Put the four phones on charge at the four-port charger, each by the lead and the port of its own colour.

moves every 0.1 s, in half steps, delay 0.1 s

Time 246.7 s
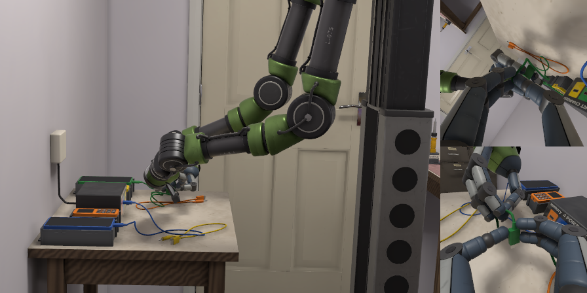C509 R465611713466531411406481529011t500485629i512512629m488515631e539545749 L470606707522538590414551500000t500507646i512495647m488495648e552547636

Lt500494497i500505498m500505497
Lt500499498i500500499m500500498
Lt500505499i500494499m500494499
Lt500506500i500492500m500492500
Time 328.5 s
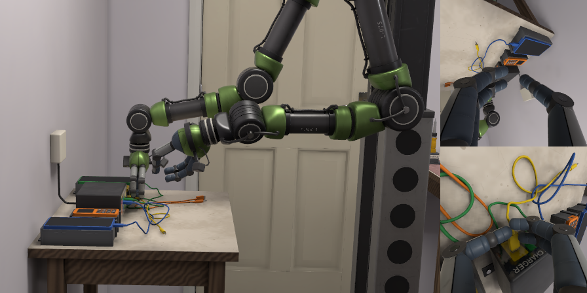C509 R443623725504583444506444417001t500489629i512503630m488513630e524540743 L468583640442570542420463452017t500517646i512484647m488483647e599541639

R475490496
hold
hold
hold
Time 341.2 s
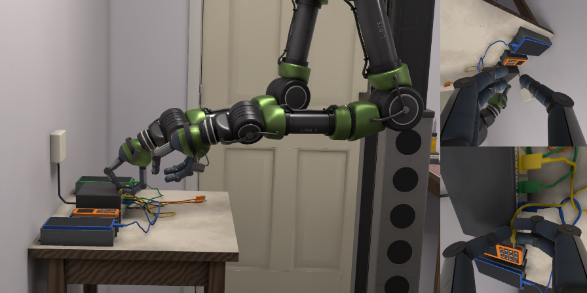C509 R434612705465594499593535508001t500490629i512508630m488509630e548547738 L468583640442570542420463452017t500517646i512484647m488483647e599541639

R501504502t500497501i500504501m500503501
Ri500504501m500503501
Rt500498501i500504501m500503501
Rt500498500i500504501
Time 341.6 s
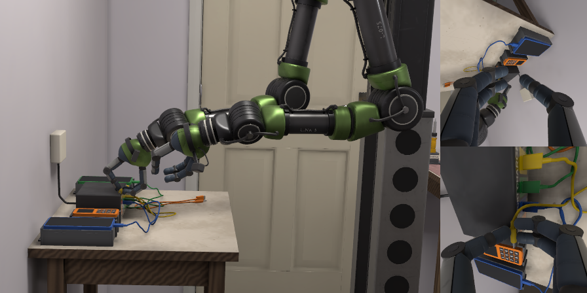C509 R434613705465594499593535508006t500487629i512509630m488511631e548547738 L468583640442570542420463452017t500517646i512484647m488483647e599541639

R503504500t500499500i500505502m500501500
R501504502
R501504502t500501500
Ri500505504
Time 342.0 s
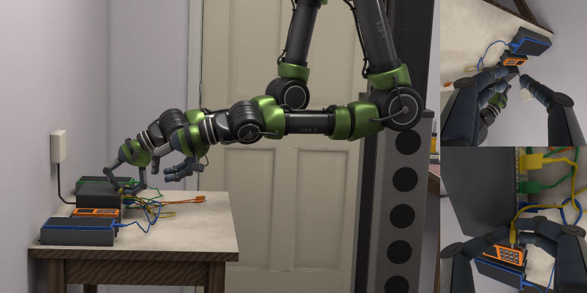C509 R434613705465594499594535508009t500486630i512511629m488512631e547547738 L468583640442570542420463452017t500517646i512484647m488483647e599541639

Rt500504500i500500503m500496500
Rt500505500i500498502m500495500
Rt500501500i500497502m500495500
R501504502499500498500t500499500i500497502m500500499
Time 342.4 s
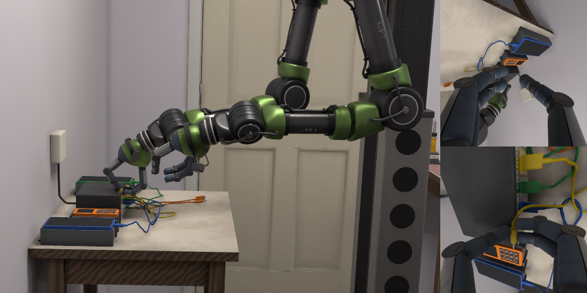C509 R434613705465594499594535508005t500489630i512510629m488510631e547547738 L468583640442570542420463452017t500517646i512484647m488483647e599541639

Ri500496501m500500499
hold
Ri500497501
Ri500497502
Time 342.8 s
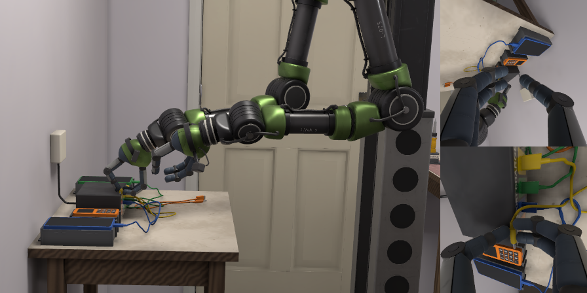C509 R434613705466594499594534507005t500487630i512507629m488510631e547547738 L468583640442570542420463452017t500517646i512484647m488483647e599541639

Rt500503498i500501501m500498499
R500504500t500505497i500499500m500497498
hold
Rm500497499
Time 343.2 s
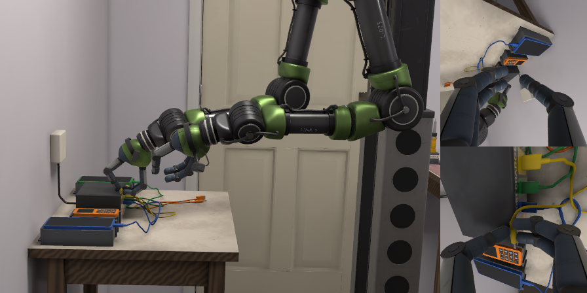C509 R434613705466594499594534507004t500487630i512507629m488510630e547547738 L468583640442570542420463452017t500517646i512484647m488483647e599541639

Ri500499501
hold
hold
R503500500500504500500
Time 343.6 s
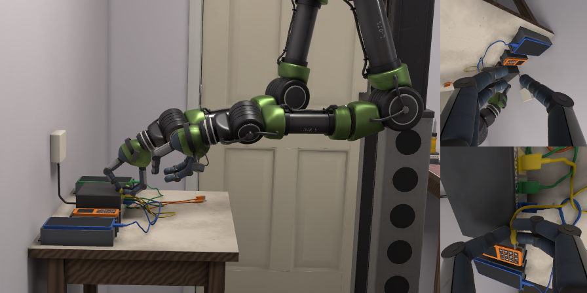C509 R434613705466594499594534508003t500488629i512507629m488509630e547547738 L468583640442570542420463452017t500517646i512484647m488483647e599541639

R503498500500510500500
R504500499500514500500
R504500499500516500500
R506500501500512500500t500503499i500501500m500499499
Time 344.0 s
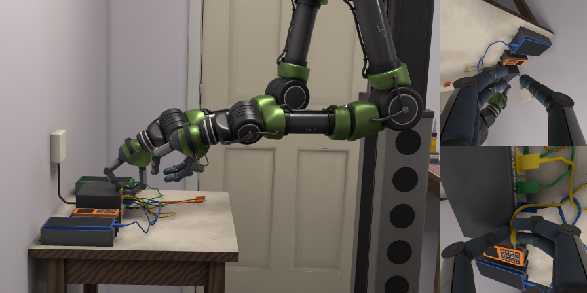C509 R434613705466594500594534503003t500488629i512507629m488510631e547547738 L467583640442570542420463452017t500517646i512484647m488483647e599541639

R504500499500508500500t500500499i500503501m500501500
R503500500t500499500i500505501m500502500
R503500500501500502500m500502500
R500502503498494504500t500499501m500502500
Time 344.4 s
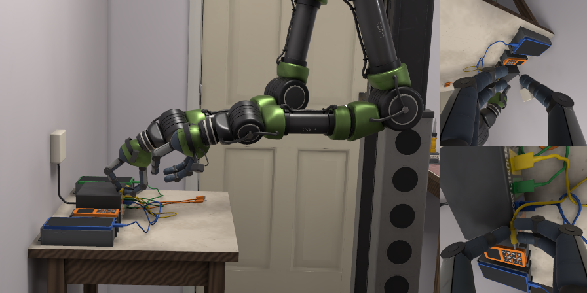C509 R434613705466594502594534498006t500487629i512510630m488511631e547547737 L468583640442570542420463452017t500517646i512484647m488483647e599541639

R500504503498490507500m500501500
R500502503498490507500
hold
hold
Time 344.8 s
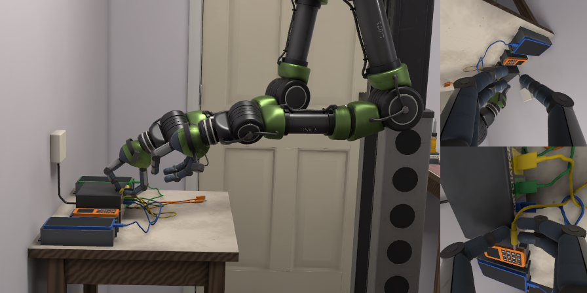C509 R434613705463593500593537502008t500487629i512512630m488512631e548547738 L468583640442570542420463452017t500517646i512484647m488483647e599541639

hold
hold
Rt500505500i500495500m500495500
hold
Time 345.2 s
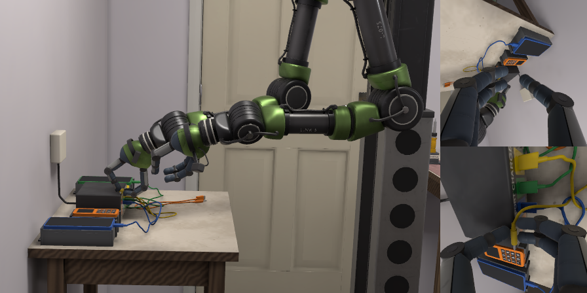C509 R434613705463593499593537503008t500487630i512512630m488512631e548547738 L468583640442570542420463452017t500517646i512484647m488483647e599541639

Rt500501500i500495500m500495500
Ri500494499m500500499
Rt500503498i500498498m500497498
Rt500506497i500497497m500496497
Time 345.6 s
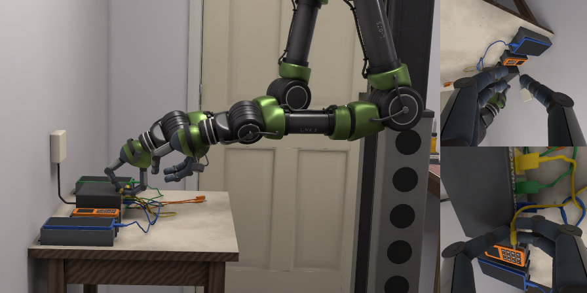C509 R434613705463593499593537503005t500487630i512509632m488510632e549547738 L468583640442570542420463452017t500517646i512484647m488483647e599541639

Ri500497498m500496498
R501498502
R503492500
R506486501
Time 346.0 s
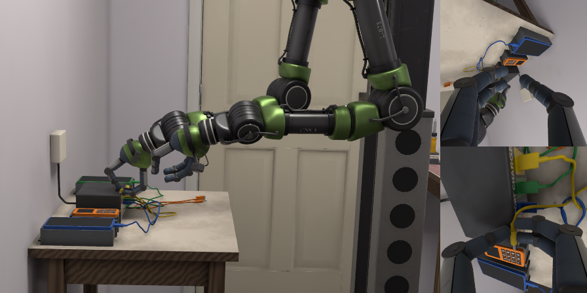C509 R434613705463593499593537503004t500488630i512509631m488510631e549547738 L468583640442570542420463452017t500517646i512484647m488483647e599541639

R507484500
R507488500
hold
hold
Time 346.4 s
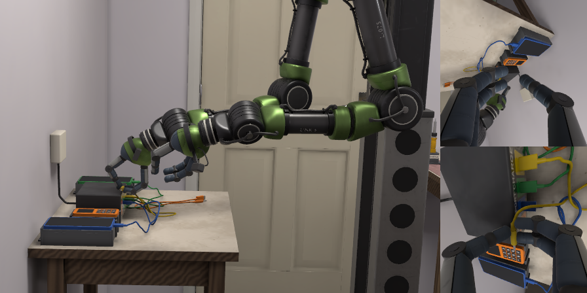C509 R435611705463593499593537503004t500488630i512509631m488510631e550547739 L468583640442570542420463452017t500517646i512484647m488483647e599541639

hold
R511496502494508495500t500505497i500496498m500496498
R522494503489518488500t500508496i500495497m500494497
R538492514480532480500
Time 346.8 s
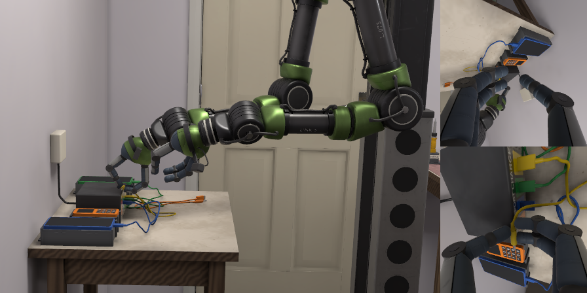C509 R435611705464593499593536500004t500488629i512509631m488510631e550547739 L467583640442570542420463452017t500517646i512484647m488483647e599541639

R546492526474544472500
R543494543471550467500
R535498554470552465500
R525504561470552465500
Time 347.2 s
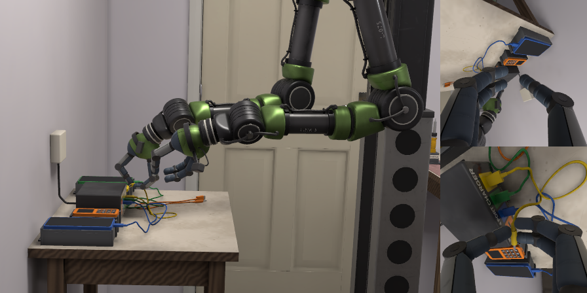C509 R443610710478597492594519472003t500489629i512509631m488510631e552547740 L468583640442570542420463452017t500517646i512484647m488483647e599541639

R518506566470552465500
R515508568471552467500
R514508569470554465500
R514508569470554465500
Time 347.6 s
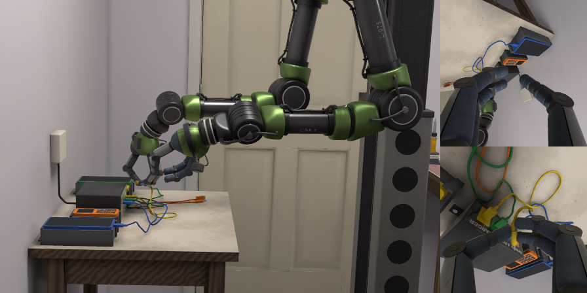C509 R446612721494597478582492443003t500489629i512509631m488510631e549547741 L467583640442570542420463452017t500517646i512484647m488483647e599541639

R511508569470552465500
R511510569471552467500
R511510569471552467500
R511514569470552465500
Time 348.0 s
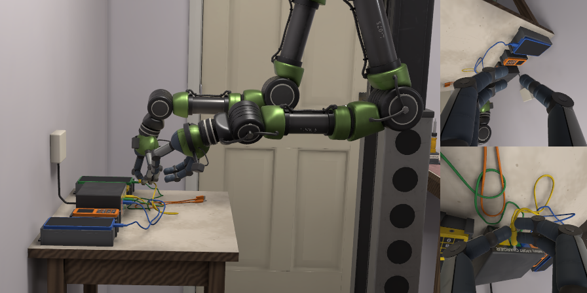C509 R448613732503592460557466425003t500489629i512509631m488510631e543546743 L468583640442570542420463452017t500517646i512484647m488483647e599541639

R508516569470552465500
R502524563470552465500
R494532556472548468500
R487536539480538475500
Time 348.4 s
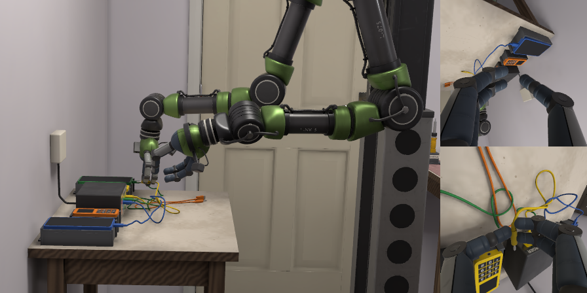C509 R449617743506582443523443421003t500489629i512509631m488510631e535544747 L468583640442570542420463452017t500517646i512484647m488483647e599541639

R482534523488524484500
R484526509
R490516503498504497500
R494508499
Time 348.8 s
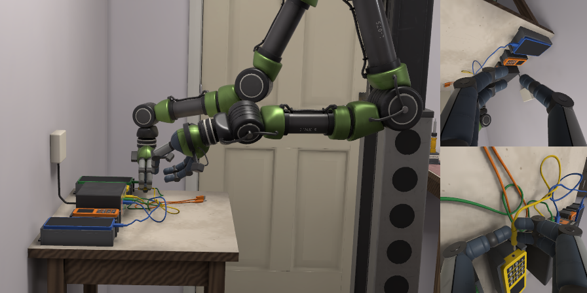C509 R446622747505576436506435424003t500489629i512509631m488510631e525540751 L467583640442570542420463452017t500517646i512484647m488483647e599541639

hold
hold
hold
R496498501502500503500
R490496500
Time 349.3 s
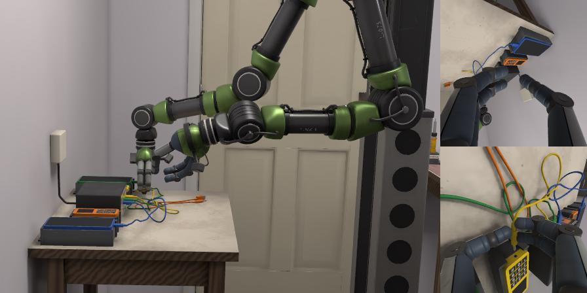C509 R445623747505576435506435424003t500489629i512509631m488510631e523539752 L468583640442570542420463452017t500517646i512484647m488483647e599541639

R487496499502500503500
R487496499
R490498500
R493498500
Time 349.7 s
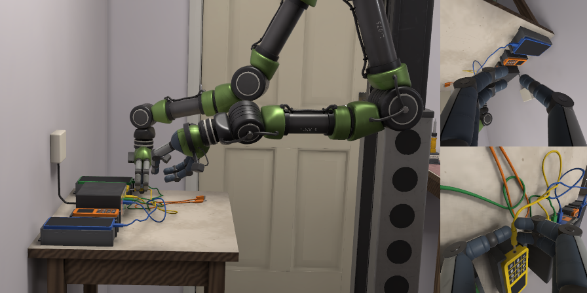C509 R443623747504577436507436423003t500489629i512509631m488510631e522539752 L468583640442570542420463452017t500517646i512484647m488483647e599541639

hold
hold
hold
R497498500t500509494i500493496m500493496
R494498499t500513491i500490494m500489494
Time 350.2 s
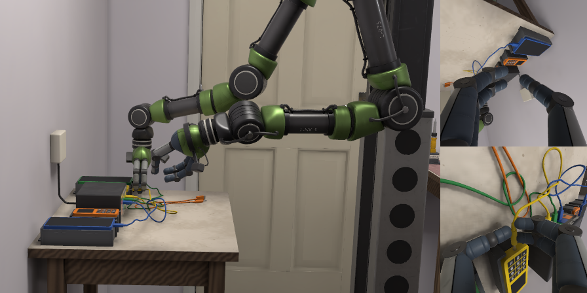C509 R442623747504577436507436423003t500489629i512509631m488510631e521538752 L468583640442570542420463452017t500517646i512484647m488483647e599541639

R490498500
R489498498
R486496498
R484496499
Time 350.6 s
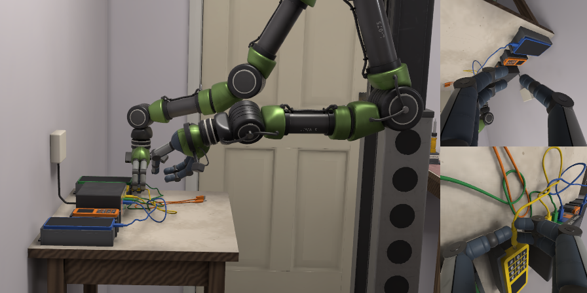C509 R441623747504577436506436423002t500490628i512509630m488510631e519538752 L468583640442570542420463452017t500517646i512484647m488483647e599541639

hold
hold
hold
R488496501
R484494499
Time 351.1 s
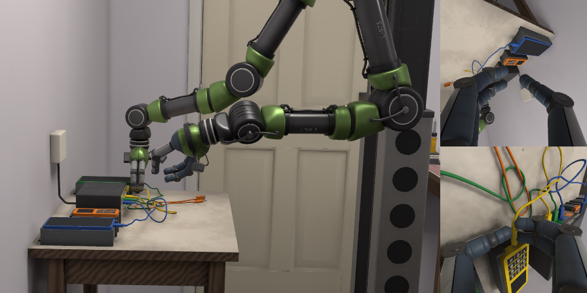C509 R440623747504577436506436423002t500490628i512509630m488509631e518537752 L468583640442570542420463452017t500517646i512484647m488483647e599541639

R482494499
R480494500
R477494499
R476492500
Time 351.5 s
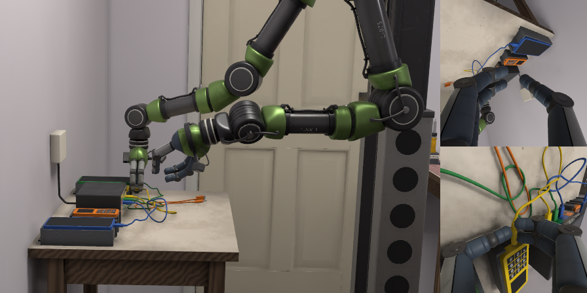C509 R440623746504577436506436423002t500490628i512509630m488509631e516536753 L468583640442570542420463452017t500517646i512484647m488483647e599541639

R476492500
hold
hold
hold
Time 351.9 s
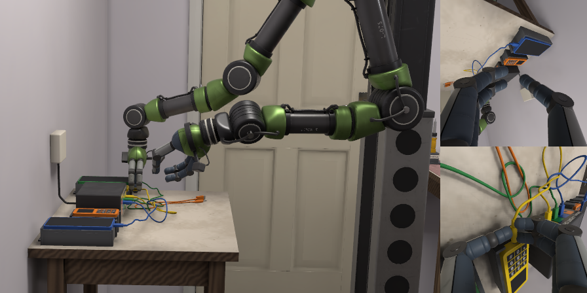C509 R439623747504577436506436423002t500490628i512509630m488510631e515535753 L468583640442570542420463452017t500517646i512484647m488483647e599541639

R490494500
R496496501501500502500t500511493m500490494
R500498500
R502498499t500510494i500491496m500490495
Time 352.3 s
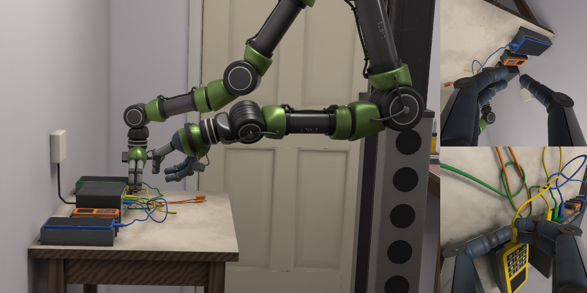C509 R439623747504577436506436423002t500490628i512509630m488509631e516536753 L468583640442570542420463452017t500517646i512484647m488483647e599541639

R502498499t500507496i500494497m500494496
Rt500500499i500500499m500500498
R500498500t500495501i500504500m500504499
Rt500495502i500505500m500504500
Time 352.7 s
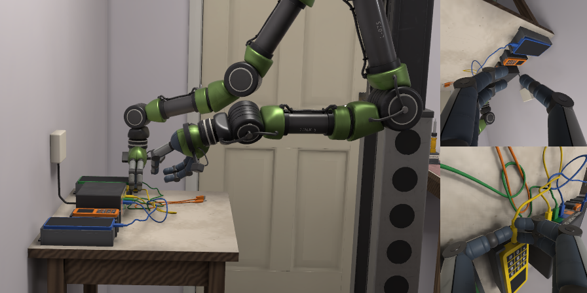C509 R439623747504577436506436423003t500490628i512510631m488510631e517536752 L467583640442570542420463452017t500517646i512484647m488483647e599541639

Rt500495502m500504500
R504500499t500498501m500502500
R513500498498502501500
R522500499500504503500
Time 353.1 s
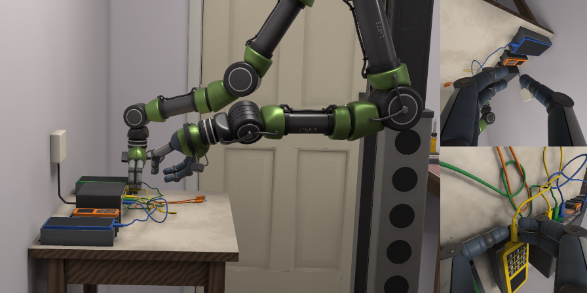C509 R439623747504577436507436423013t500484630i512514631m488514630e517536753 L467583640442570542420463452017t500517646i512484647m488483647e599541639

R522498499
Ri500499500
R504498499
hold
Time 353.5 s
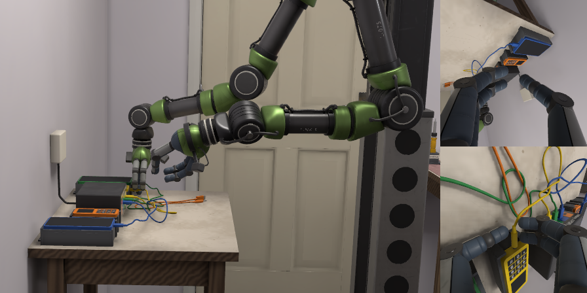C509 R441623747502577436506436423013t500484630i512514631m488514630e521539752 L468583640442570542420463452017t500517646i512484647m488483647e599541639

Rt500505500i500496500m500496501
Rt500506500i500495500
Ri500495500m500495500
Rt500500499i500494499m500494499
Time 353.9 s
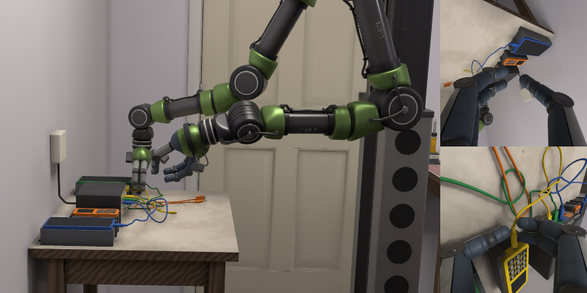C509 R441623747502577436506436423007t500488630i512512631m488512631e521539752 L467583640442570542420463452017t500517646i512484647m488483647e599541639

Ri500494499m500499499
Rt500500499i500493499
Ri500494499
Ri500493499
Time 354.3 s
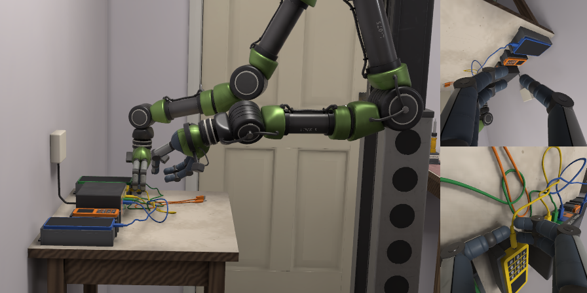C509 R441623747502577436506436423005t500487630i512508632m488510631e521539752 L468583640442570542420463452017t500517646i512484647m488483647e599541639

Ri500493498
Rt500505497i500495497m500497499
Rt500509494i500493494m500494497
Rt500513492i500491493m500492496
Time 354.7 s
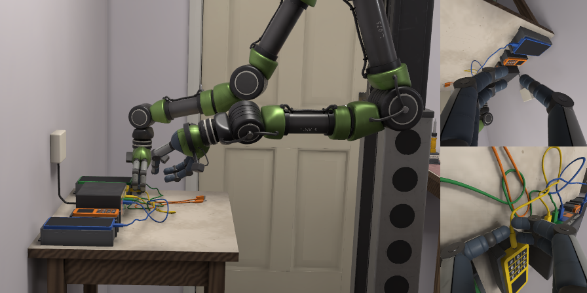C509 R441623747502577436506436423004t500487630i512505633m488510630e521539752 L468583640442570542420463452017t500517646i512484647m488483647e599541639

Rt500511493
R494496499
R490496500
R484494499
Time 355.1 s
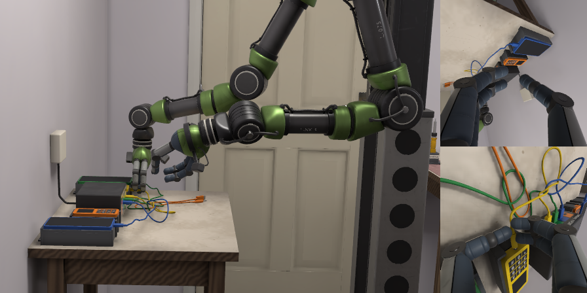C509 R442623747502577436506436423000t500489628i512505631m488509630e521539752 L468583640442570542420463452017t500517646i512484647m488483647e599541639

R479494498
R476494498
R472492498
hold
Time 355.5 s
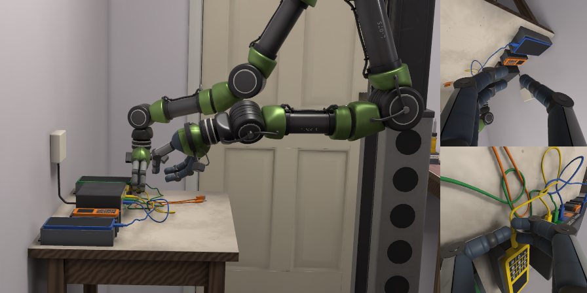C509 R441623747502577436505436423001t500489628i512505631m488509630e519538752 L468583640442570542420462452017t500517646i512484647m488483647e599541639

hold
hold
Rt500511493i500490494m500492496
R476490498t500512492i500489493m500491495
hold
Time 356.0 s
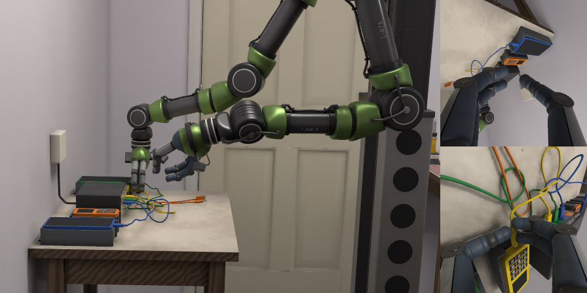C509 R441623747502577436505436423001t500489628i512505631m488509630e518537752 L468583640442570542420462452017t500517646i512484647m488483647e599541639

R475488496
hold
hold
R482492499
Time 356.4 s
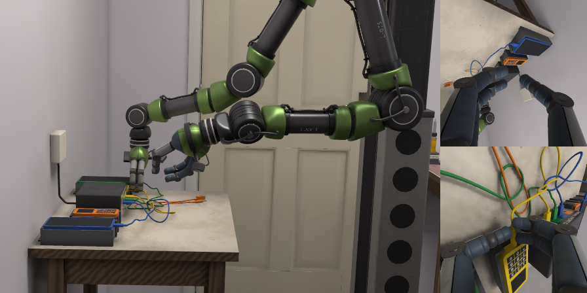C509 R440622746502577436505436423001t500489628i512506632m488508630e518537752 L468583640442570542420463452017t500517646i512484647m488483647e599541639

hold
hold
R480496500
hold
R486498501
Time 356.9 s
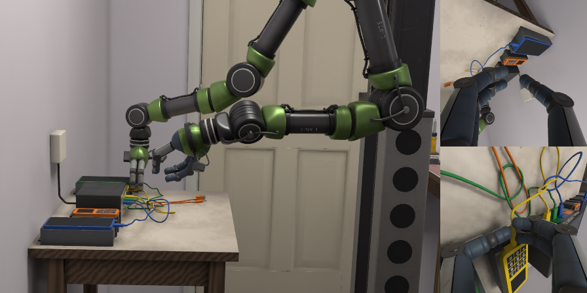C509 R440622746502577436505436423001t500489628i512506632m488508630e518537752 L468583640442570542420463452017t500517646i512484647m488483647e599541639

R493498500
R497500500
R500500500
R502500499t500507496i500493495m500495497
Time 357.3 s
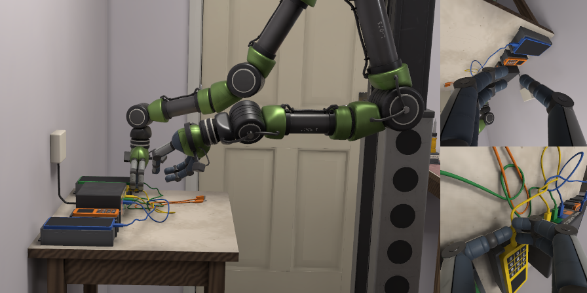C509 R440622746502577436506436423000t500490628i512506632m488508630e518537752 L468583640442570542420463452017t500517646i512484647m488483647e599541639

Rt500499500i500503498m500502500
Rt500494502i500509499m500507501
Rt500493502i500510500m500507501
R502498499t500493502i500508500m500507501
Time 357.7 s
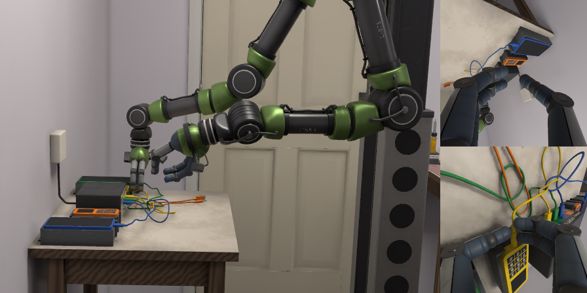C509 R440623746502577436506436423006t500488628i512510631m488511630e519538752 L467583640442570542420463452017t500517646i512484647m488483647e599541639

Rt500497501i500504500m500503500
Ri500501500
R503496500t500501500
R506490508i500499500
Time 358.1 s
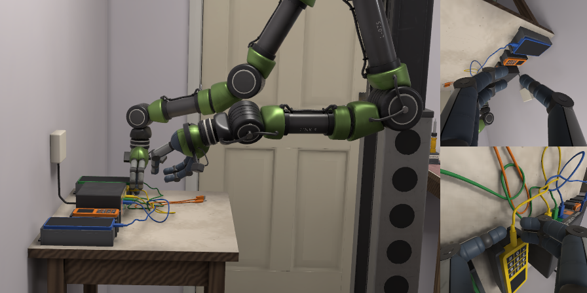C509 R440623746502577436506436423018t500482630i512517631m488517631e519538752 L467583640442570542420463452017t500517646i512484647m488483647e599541639

R509480516
R513474521
R515468521
R521458519
